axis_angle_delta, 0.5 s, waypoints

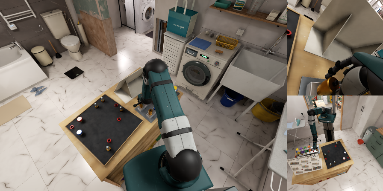R 609 -26 101, 0 0 -100, 100 -7 0, 5, tips 0 32 125, 31 59 126, 7 44 70. Base. Head -18 52. Camera 12 149 1001, 59 -19 -79, -31 -95 0

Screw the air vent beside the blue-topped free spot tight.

position: 0.0 0.0 0.0; rotation: -0.39 0.64 0.67 0.1; gripper: 0.0; thumb: 1.9 1.1 -0.5; index: -1.2 -1.1 -0.6; middle: 0.0 0.0 -0.1
base: 0.0 0.0 0.0
